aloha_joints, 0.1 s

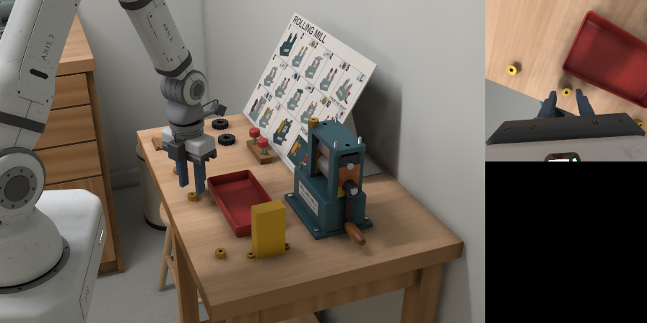R joints -46 27 129 0 23 0, 336 290 888, 0 0 -100, 73 -69 0, 37. Torso joints 528. Base. Camera 396 -794 1551, 4 87 -49, 100 -6 -3
[-0.811, 0.479, 2.257, -0.004, 0.401, 0.002, 0.34, 0.528, 0.000, 0.000, 0.000]

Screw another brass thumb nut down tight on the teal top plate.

[-0.812, 0.512, 2.264, -0.005, 0.361, 0.004, 0.34, 0.528, 0.000, 0.000, 0.000]
